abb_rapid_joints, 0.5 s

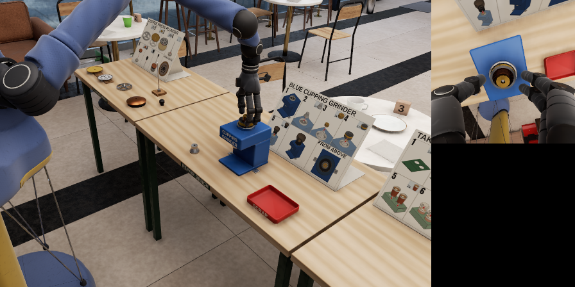R joints 124 11 102 101 65 29 -64, 522 -798 1001, 0 0 -100, -78 -63 0, 70, tips 0 -47 177, 15 46 178, -15 45 178. Torso joints 588. Base. Camera -725 -1130 1683, 79 29 -53, 36 -93 2
MoveAbsJ [123.8,10.6,101.6,101.0,65.0,28.8,-63.8], vmax, fine, tool0;
g_MoveTo 70.1;
Set_thumb [0.0,-47.1,176.6];
Set_index [15.2,45.6,177.8];
Set_middle [-15.2,45.3,178.0];
Set_torso [588.1];
Set_base [0.0,0.0,0.0];

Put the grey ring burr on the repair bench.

MoveAbsJ [122.8,11.0,102.8,101.6,63.8,27.2,-64.5], vmax, fine, tool0;
g_MoveTo 70.4;
Set_thumb [0.0,-47.1,176.7];
Set_index [15.2,46.1,177.9];
Set_middle [-15.2,45.7,178.0];
Set_base [0.0,0.2,0.0];
